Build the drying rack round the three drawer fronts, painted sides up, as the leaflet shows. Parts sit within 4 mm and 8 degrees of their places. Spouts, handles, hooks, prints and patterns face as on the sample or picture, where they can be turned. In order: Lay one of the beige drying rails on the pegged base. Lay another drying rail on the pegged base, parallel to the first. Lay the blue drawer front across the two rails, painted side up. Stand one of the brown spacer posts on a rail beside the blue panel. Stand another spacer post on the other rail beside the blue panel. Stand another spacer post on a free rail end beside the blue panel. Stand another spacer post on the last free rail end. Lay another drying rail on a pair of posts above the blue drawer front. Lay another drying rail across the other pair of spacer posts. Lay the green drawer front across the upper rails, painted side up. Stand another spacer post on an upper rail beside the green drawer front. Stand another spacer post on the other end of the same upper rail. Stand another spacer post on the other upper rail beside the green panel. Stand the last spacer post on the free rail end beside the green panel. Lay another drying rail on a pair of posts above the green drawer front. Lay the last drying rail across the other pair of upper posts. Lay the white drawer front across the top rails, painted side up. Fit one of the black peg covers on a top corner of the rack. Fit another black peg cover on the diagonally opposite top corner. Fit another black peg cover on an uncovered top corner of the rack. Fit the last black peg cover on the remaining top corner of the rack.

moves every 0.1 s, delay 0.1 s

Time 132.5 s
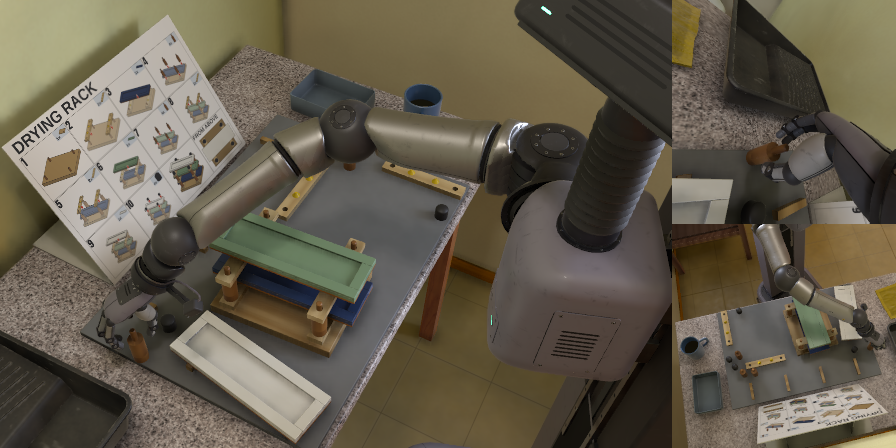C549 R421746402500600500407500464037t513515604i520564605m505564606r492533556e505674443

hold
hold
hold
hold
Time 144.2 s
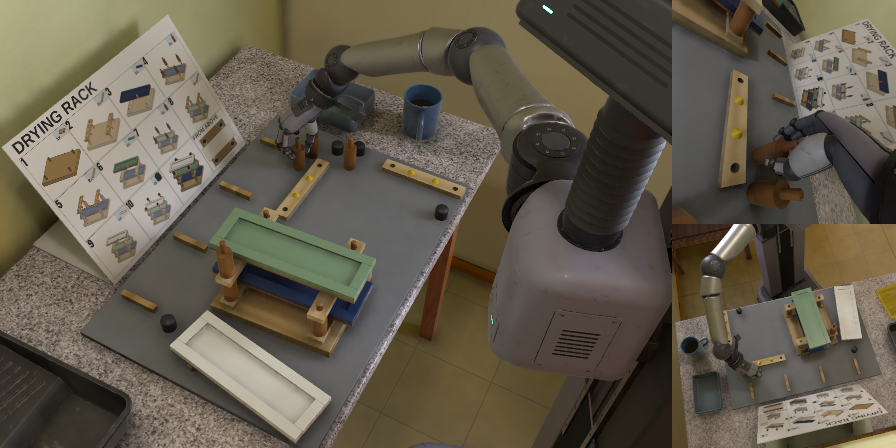C549 R482749513500600500407500464018t513523604i520554605m505553605r492534552e556671484

R497457485
R495453472m500488495r500500498
R493456459500500501500
R490464448
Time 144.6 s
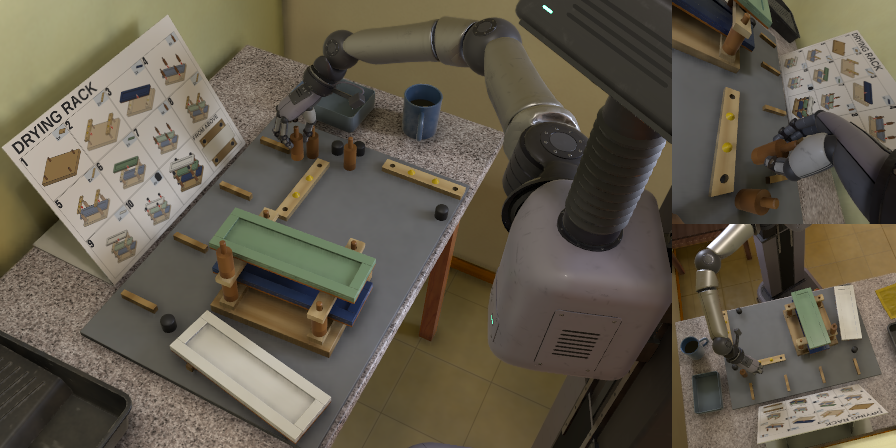C549 R481738509500600500407500464018t513523604i520554605m505553605r492534550e562668485

R488470442t501523492r500501498
R487474438
R487476437499500501500
R488476437
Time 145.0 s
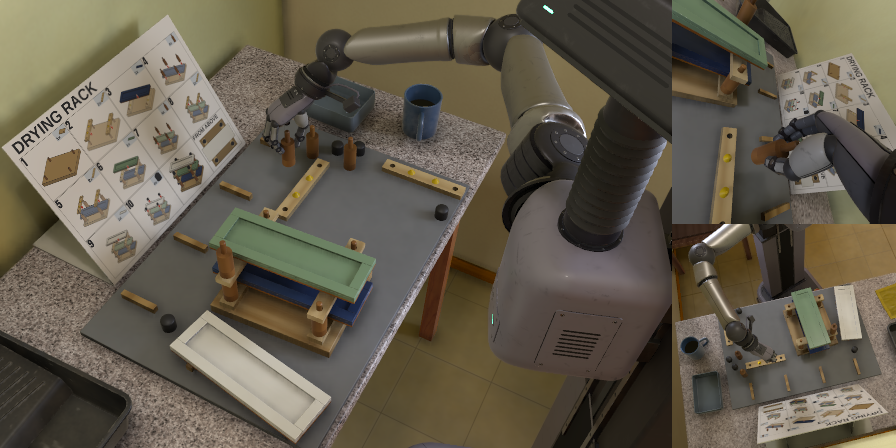C549 R478728492500600500407500464018t513523604i520554605m505553605r492535547e569667485

R488477438r499501500
R488477439499501501500
R489479442
R491486451
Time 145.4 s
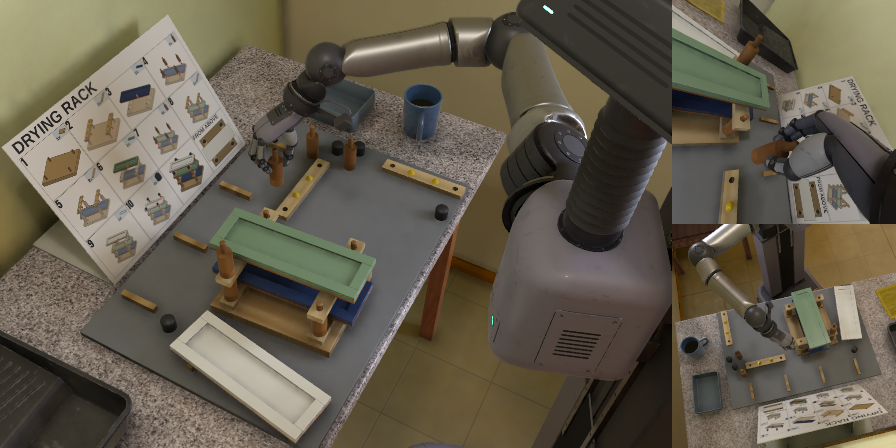C549 R474720472499600500407499464018t513523604i520554605m505553605r491536547e568666485

R493494463
R496504477
R498510488
R499510495
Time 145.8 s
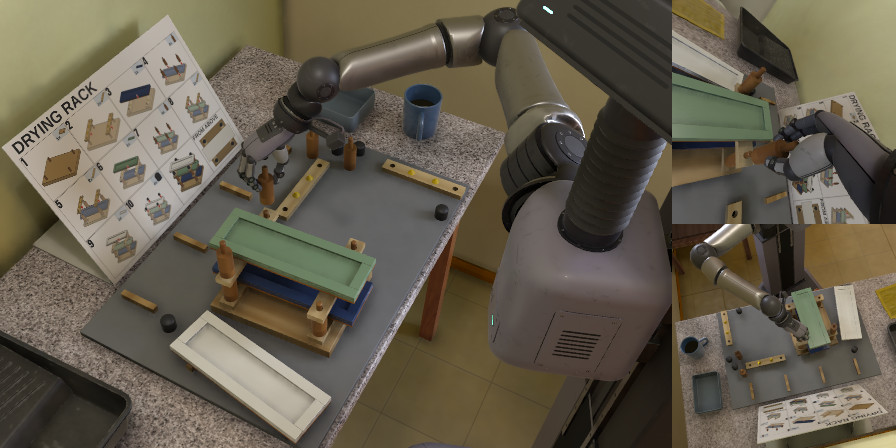C549 R471717459498600499406498465018t513523604i520554605m505553605r491536547e564664485

R500506498
hold
hold
hold
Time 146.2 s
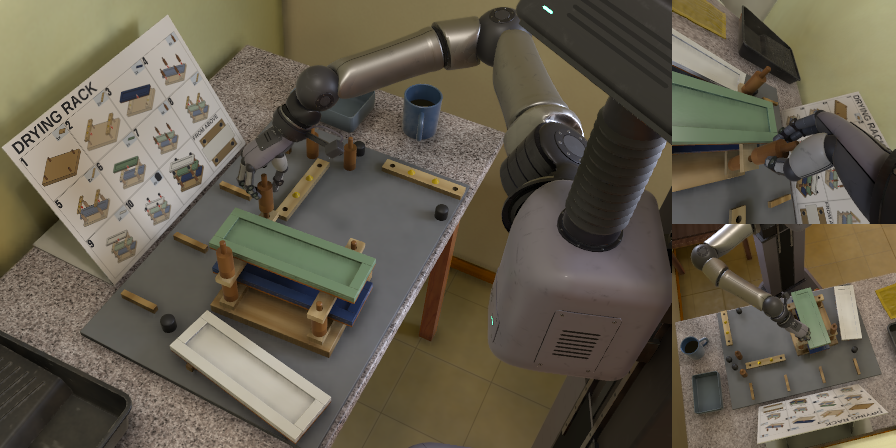C549 R471720458498600499406498465018t513523604i520554605m505553605r491536547e564664485

R499501499501500500500
R499503498
R499506498
R499508499501500500500
R500509499e497504501
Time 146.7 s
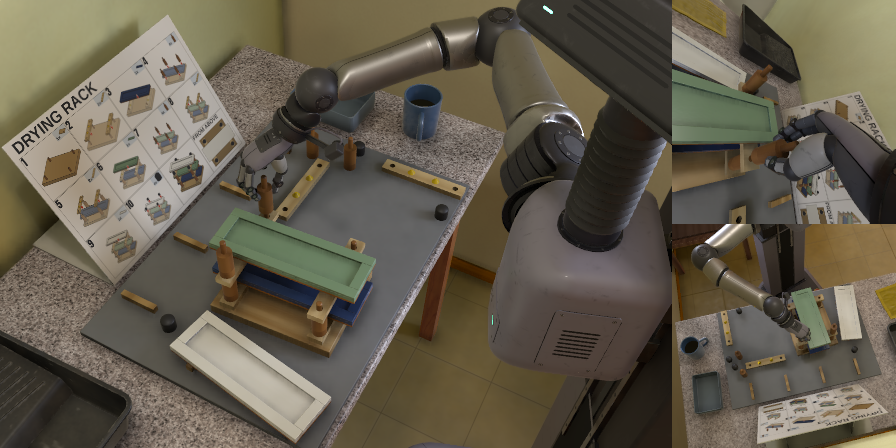C549 R470721458498600500406498465018t513523604i520554605m505553605r491536547e563664485

R500509499e498504500
R500509499e499504500
R500510499
R500510499
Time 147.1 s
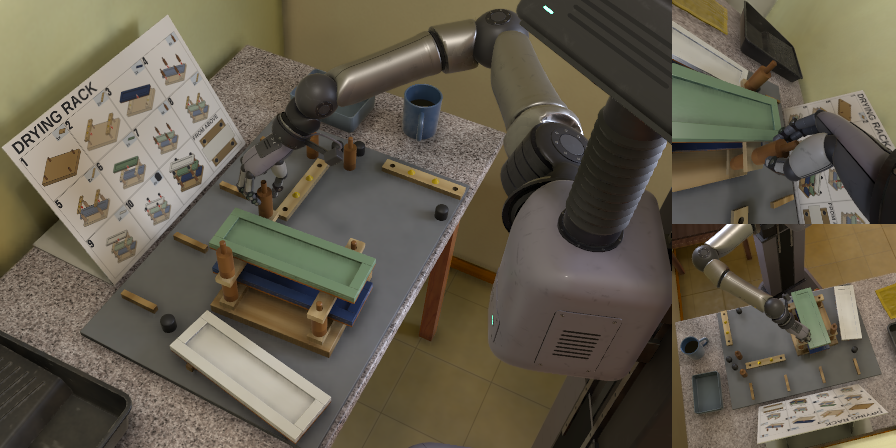C549 R470724458498600500406498465018t512523604i520554605m505553605r491536547e562664485

R500510499
hold
hold
hold
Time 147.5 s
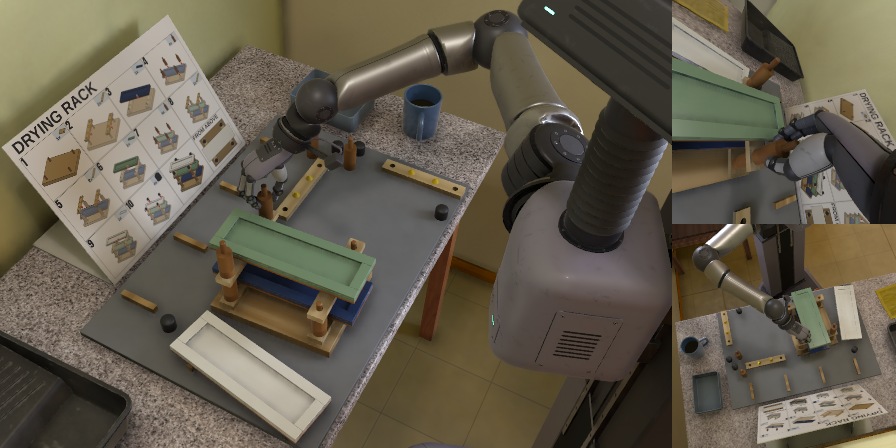C549 R470726458498600500406498465018t512523604i520554605m505553605r491536547e562665485

hold
R501503499t500512497i499494499m500493498
R501502499t501500500i500499500m500499500
Rt500499500i500501500m500501500
Rt500498500i500503500m500503500
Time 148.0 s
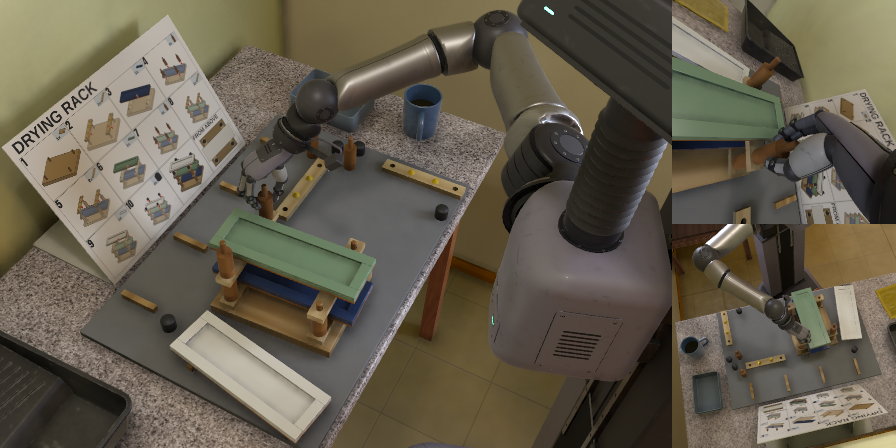C549 R470726458498600500406498465020t512521604i520554605m505554606r491536547e562665485

R500501499t500497500i500504500m500504500
R500498499t500493500i500508500m500509500r500499502
R500490499r500499504
R500481499t500496500r501499504
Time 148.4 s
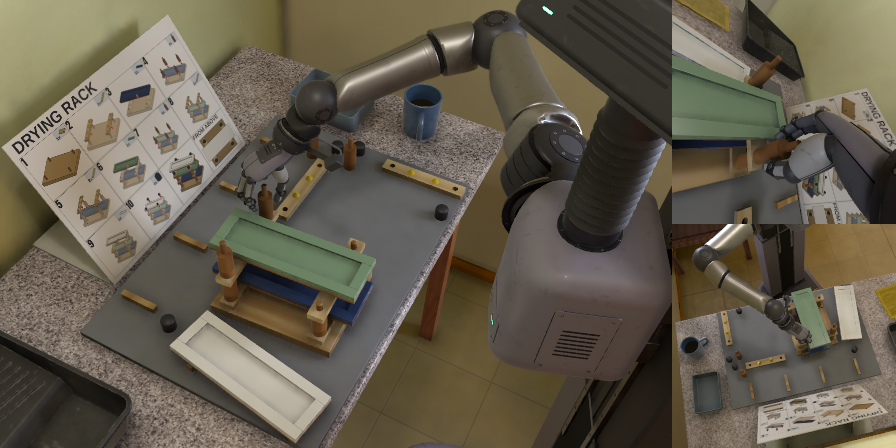C549 R470726458498600500406499465032t512517604i520561605m505561606r491535548e562665485

R500466500r501499505
R501456500r500499504
R501456502t501500500r500499503
R503466506r500500502
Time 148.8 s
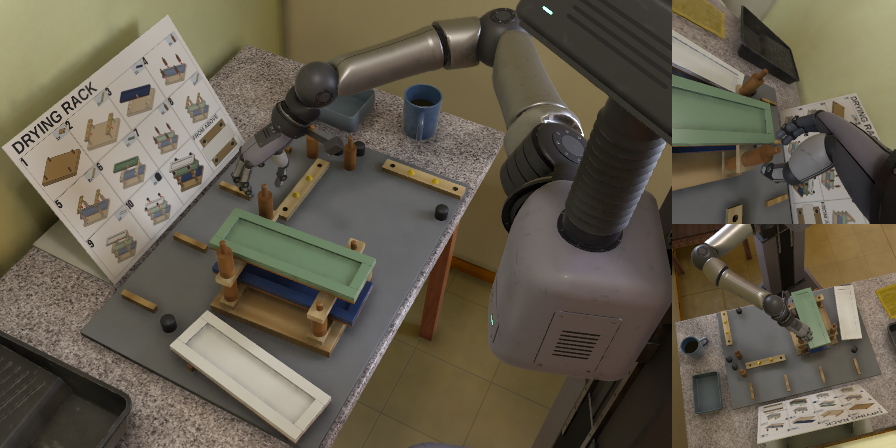C549 R470716458498600500406498465037t512514604i520563605m505564606r492534554e564664485

R505481515500501499500
R508493526500502499500
R511505538500503499500
R514512547500504500500
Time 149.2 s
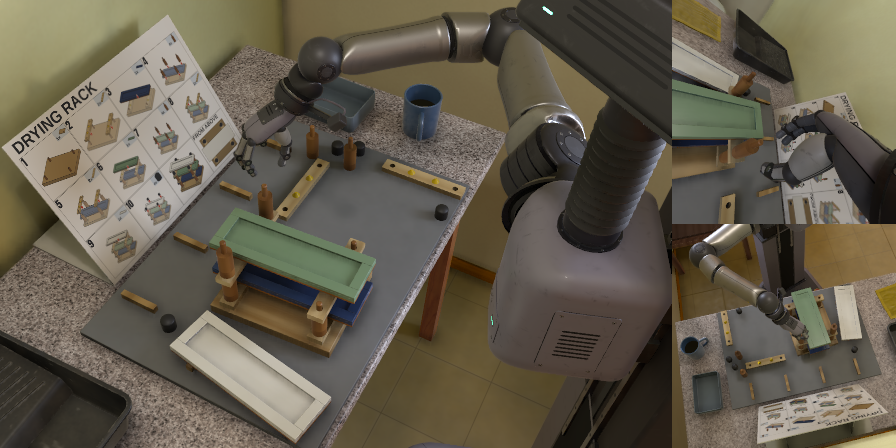C549 R472710463499600500406499466037t513514604i520563605m505564606r492534555e566664485

R516518555500504500500
R518522560500505500500
R519523563500505500500
R519523564500505499500
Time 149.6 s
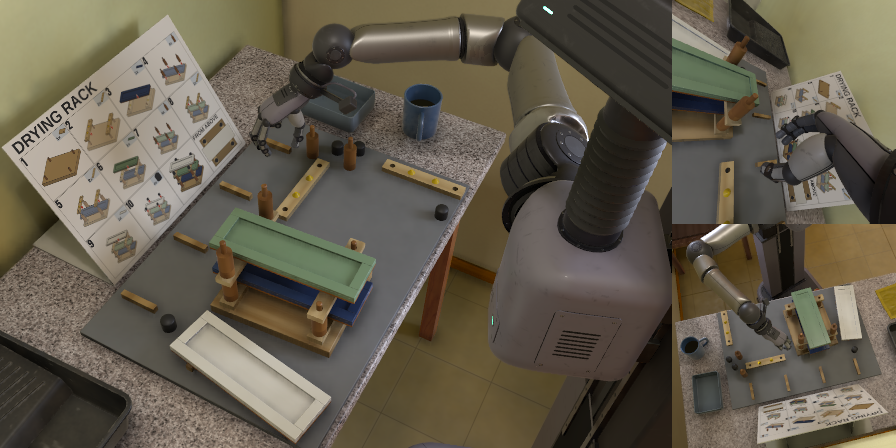C549 R477716481499600500404499471037t513514604i520563605m505564606r492534555e572667485

R519523564501505499500
R519523564501505499500
R519523564501505500500
R519524562500504500500
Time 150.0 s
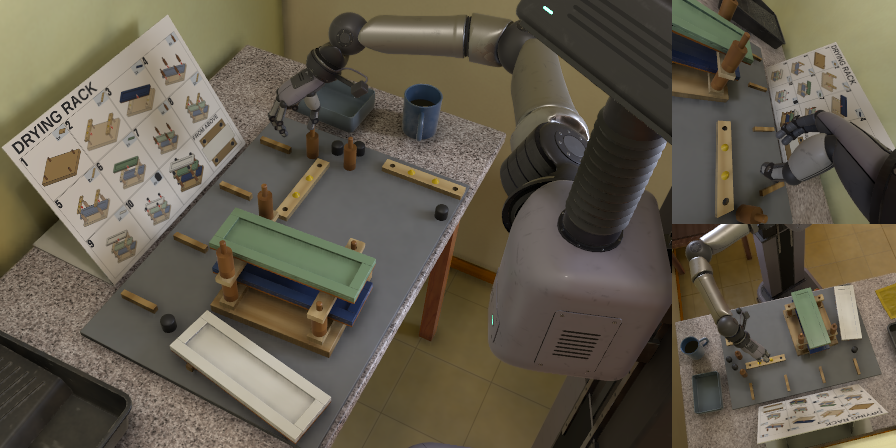C549 R483723502500600500403500476037t513514604i520563605m505564606r492534555e574668485

R516525554500504500500
R513525544501503500500
R508524527
R504522514
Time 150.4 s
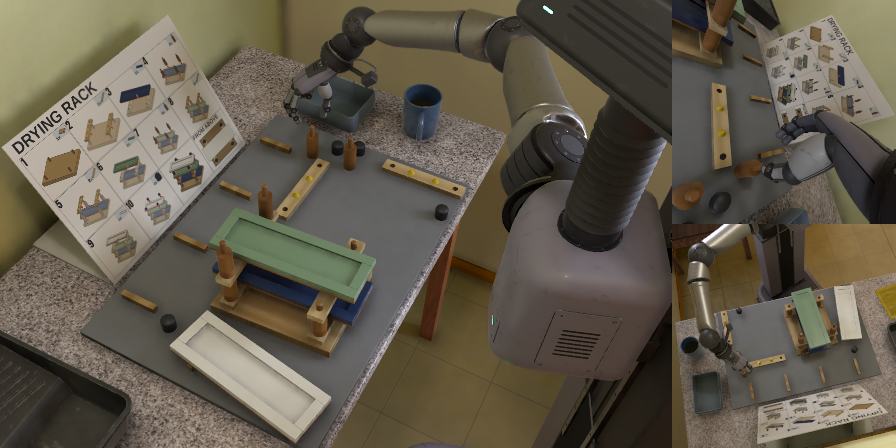C549 R489732519500600499402500480037t513514604i520563605m505564606r492534555e570668485

R501515505501501500500
R500508501
hold
hold
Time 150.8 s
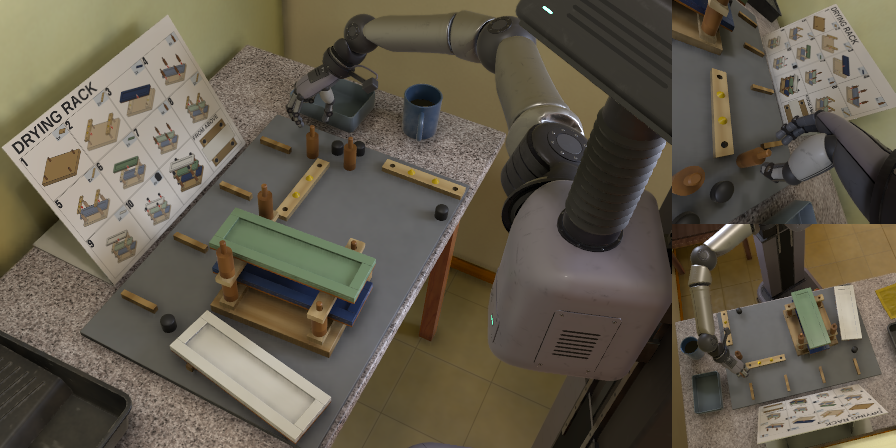C549 R489737522500600500402500481037t513514604i520563605m505564606r492534555e566668485

hold
R500506498
R500514498
R500523499
R500528500
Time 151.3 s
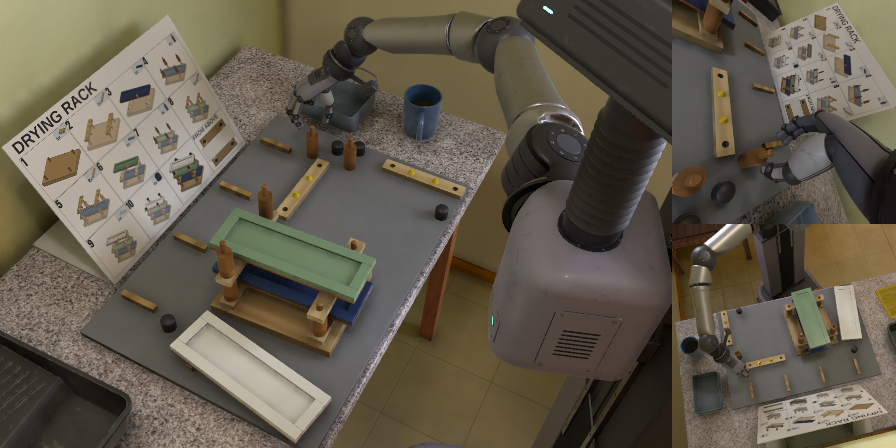C549 R489738522500600500402500481037t513514604i520563605m505564606r492534555e565668485

R500528499
R500524499
R500516499
hold
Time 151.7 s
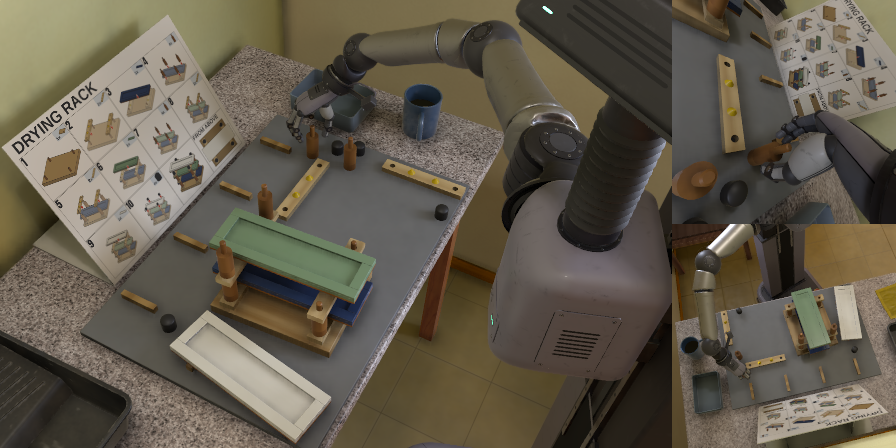C549 R489747522500600500402500481037t513514604i520563605m505564606r492534555e561670485

hold
hold
hold
Rt500504500i500496500m500495499
Rt500505500i500495500m500494499
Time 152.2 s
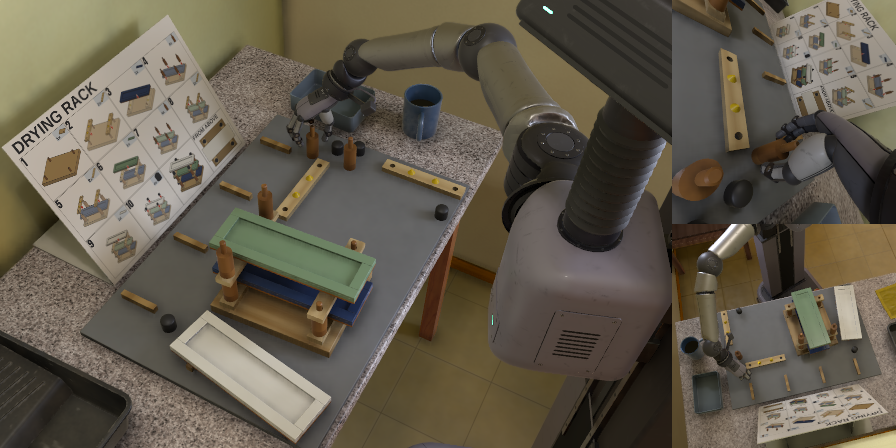C549 R489750522500600500402500481037t513514604i520563605m505564606r492534555e559670485

Rt500505500i500495500
Rt500504500i500495500m500495500
Rt500504500i500495500m500496500
Rt500504500i500495500m500496500
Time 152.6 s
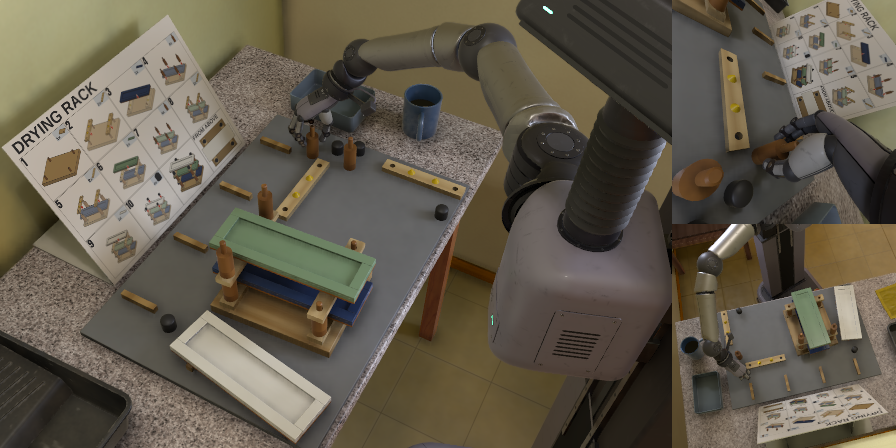C549 R489750522500600500402500481024t513520604i520557605m505557605r492534555e559670485

Rt500504500i500495500m500496500
Rt500499500i500499500m500495500
Rt500509498i499496499m500497499r500500499
Rt501519494i499492497m500494497r500500497
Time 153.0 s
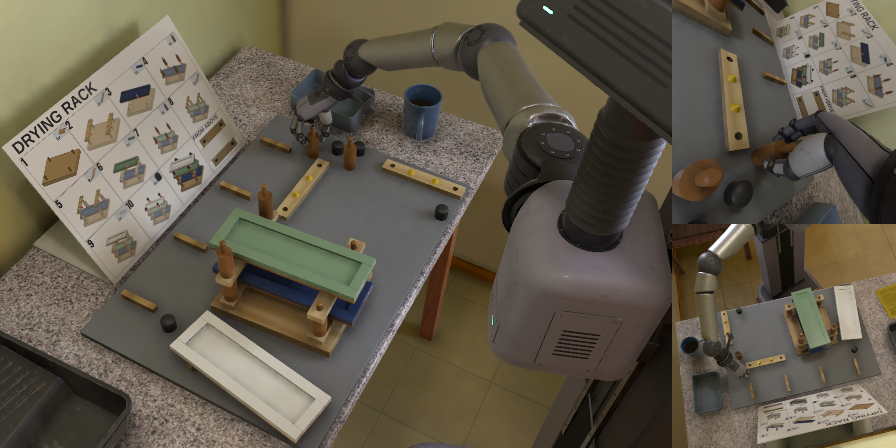C549 R489750522500600500402500481021t513520605i520554606m505553606r492534555e559670485

R500498499
R500490498r500500498
R501481495500499500500t502517495i498491497m499492496r500500498
R501472483500496500500r500500498
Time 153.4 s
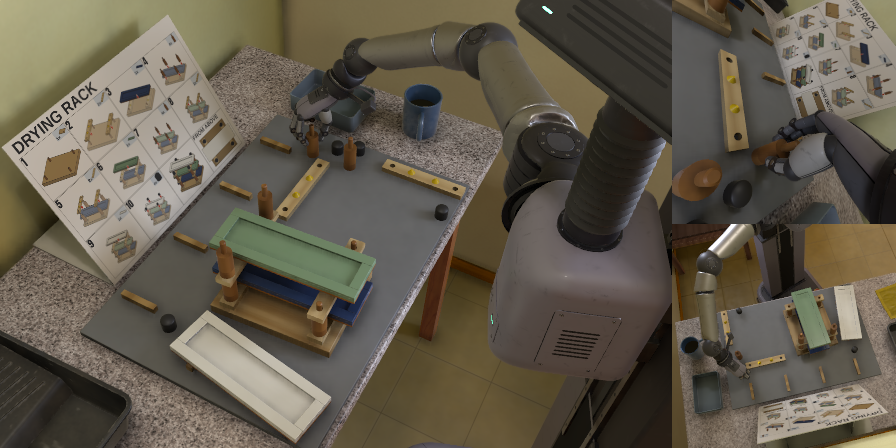C549 R489748522500600500402500481018t512523604i520554605m505555605r492534552e560670485

R502467468500492500500i498490497m500491497r500500498
R503467451500488500500
R503469440500486500500t502518495r500500498
R503472433500484500500t503521494i498489497m499490496e535507499
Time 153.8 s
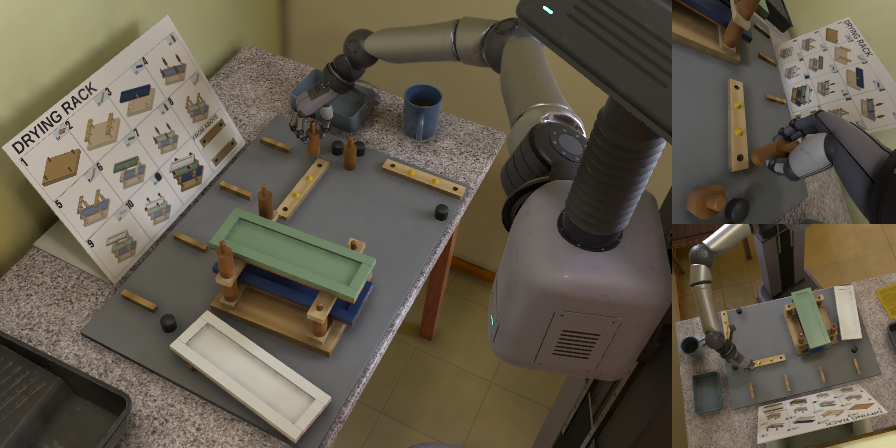C549 R490739511500600500404500472018t513523604i520553605m506554605r492534550e569668485

R503473431500484500500t503523492i498488496m499489495r500501498e529506497
R504474430500483500500t503524491i498487496e522504497
R504474430500483501500r500501499e517501498
R504474430500483501500r500501499e511501498
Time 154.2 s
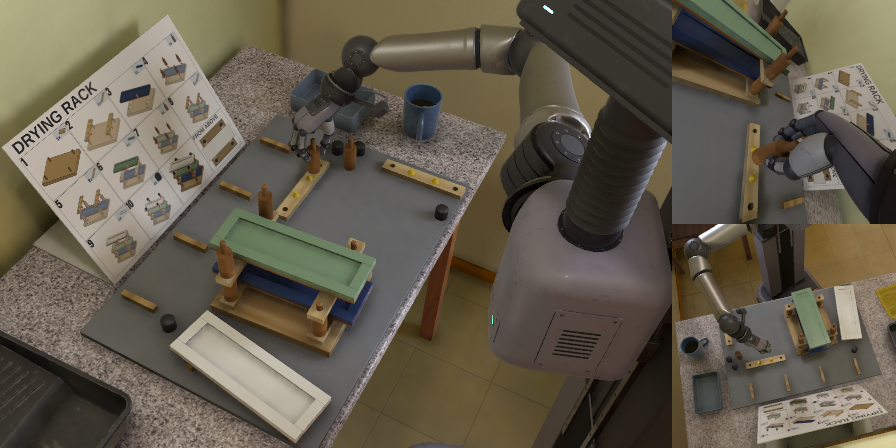C549 R490730490500600500411500455018t513524604i520553606m505554605r492535548e579670484

R504474429499483500500
R504474430499483500500
R503474430499483500500
R503476432499483500500
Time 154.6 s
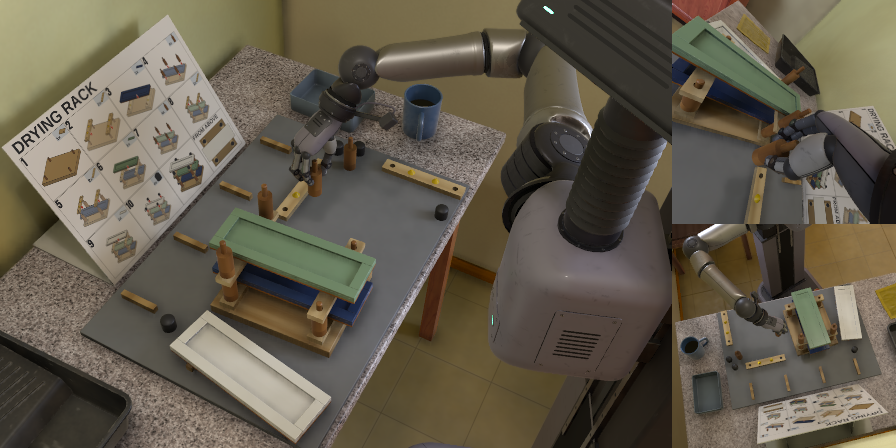C549 R491722467499600500421499439018t513524604i520554606m505554605r492536547e582671484

R503477433499484500500
R504482438499485500500
R504488440499486500500
R504493438499485500500
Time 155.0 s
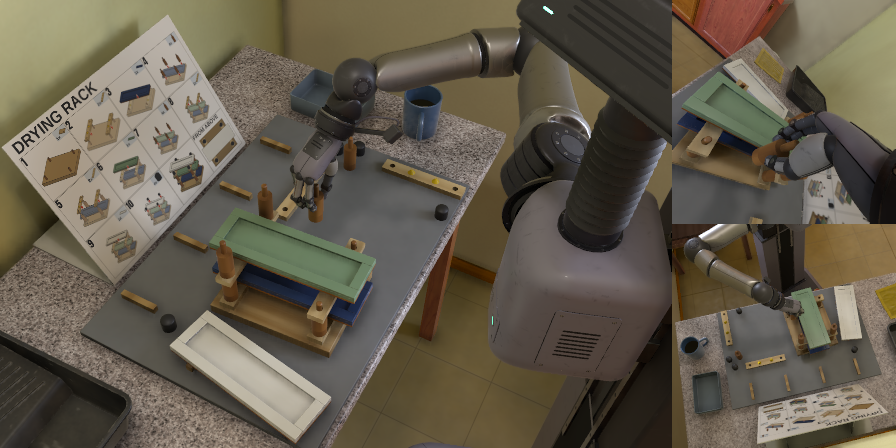C549 R492715446499600499432498426018t513524604i520554606m505554605r492536547e578669485

R503497433499484501500
R503499429499483501500
R504500429499483500500
R504504438500485500500
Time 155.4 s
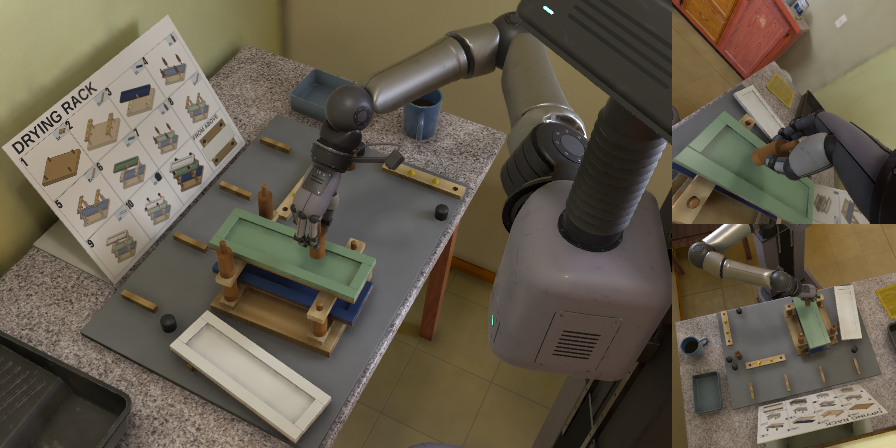C549 R493714425499600498447498415017t513524604i520554606m505554605r492536547e569666485

R503508451500488500500
R502514469
R501517484499496500500
R501513493
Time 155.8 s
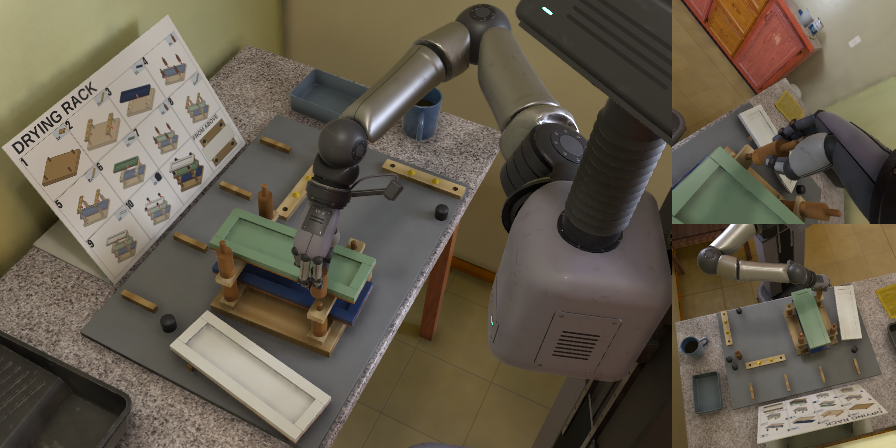C549 R494717410499600498458498409017t513524604i520554606m505554605r492536547e555661484

hold
hold
R500501499t502523492i498486495m500488495
hold
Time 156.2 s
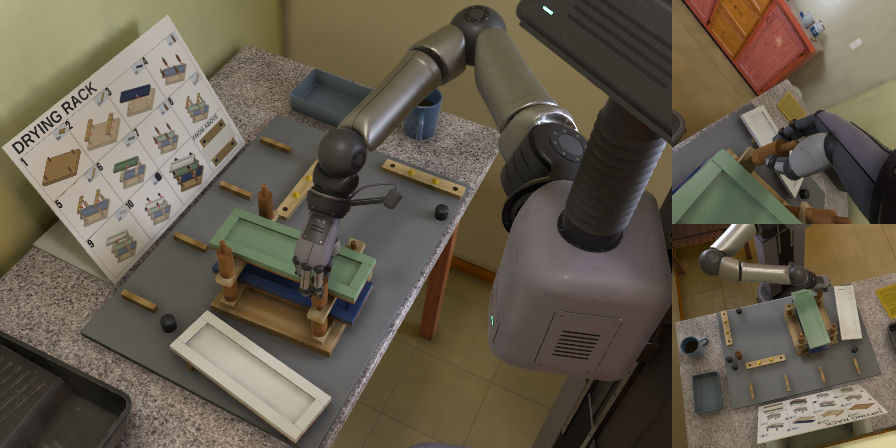C549 R494720409499600497459497409018t513524604i520554606m505554605r492536547e553662484

R500500499
R500500499
R499502500500500499500
R499504500500500498500
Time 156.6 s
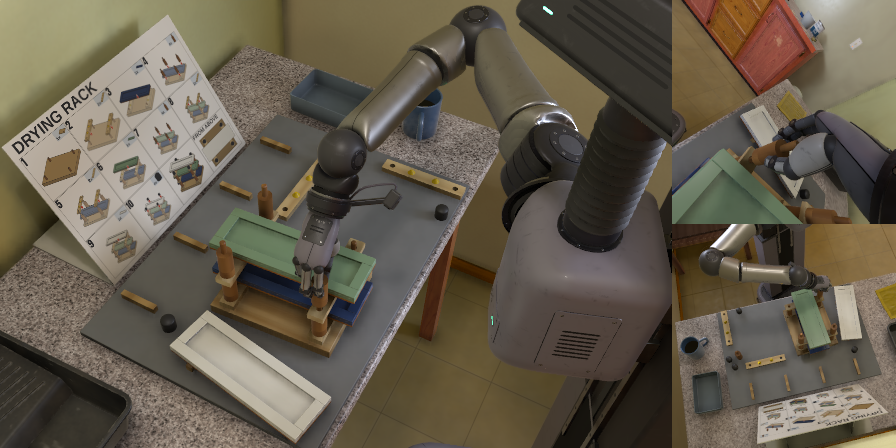C549 R494720409499600497459497409018t513523605i520553606m506554605r492536547e553662484

R499507500
R500508500
R500509499
R500510499
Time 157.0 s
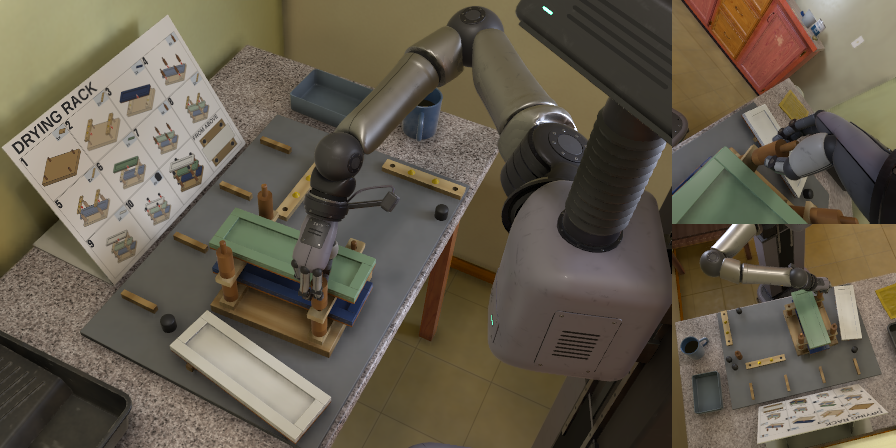C549 R494722410501600497458498409018t513523605i520553606m506554605r492536547e552662483

R501510499
R501510499
R500510499
hold
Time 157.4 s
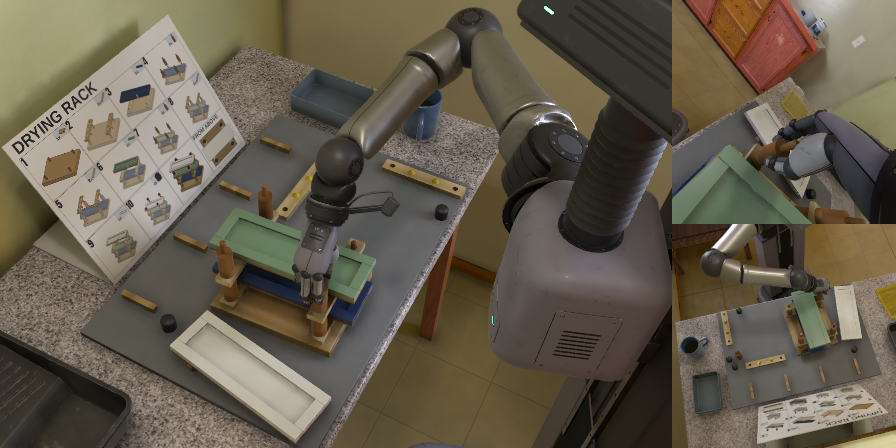C549 R494725410501600497458498409018t513523605i520553606m505554605r492536547e552663483

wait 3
Rt501512497i499494498m500494498
R500502499t501500500i500500501m500499500
Rt500499500i500502500m500501500
Rt500498500i500503500m500503500
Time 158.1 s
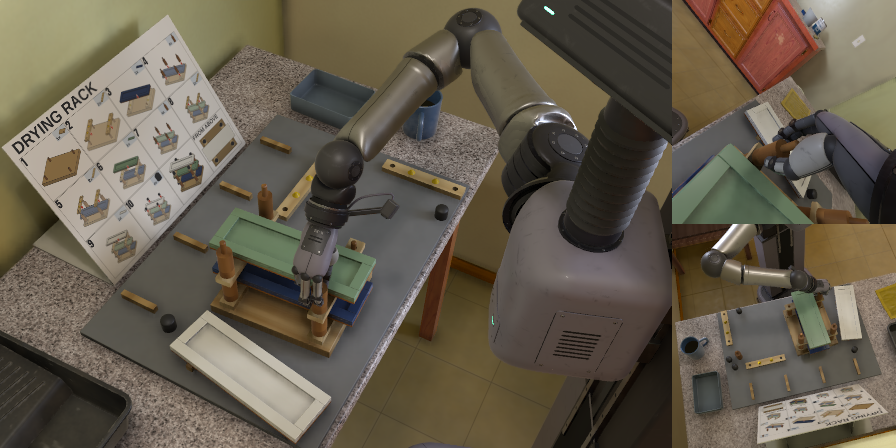C549 R494726410501600497458497409019t513522605i520554606m506554605r492536547e551663483

R501500500t500497500i500504500m500504500
R500498499t500493500i500508500m500508500r500499502
R500490499i500508500m500507500r500499504
R500480499r500498505
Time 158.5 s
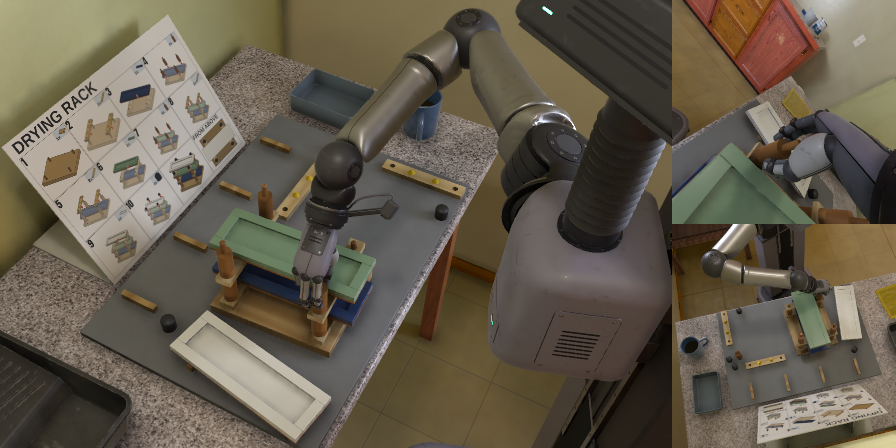C549 R494726410501600497458498409028t513518605i520559606m506559605r492535548e551663483

R500465500t500499499r500499505
R501455500r500499504
R501457503r500500503
R502467507500501500500
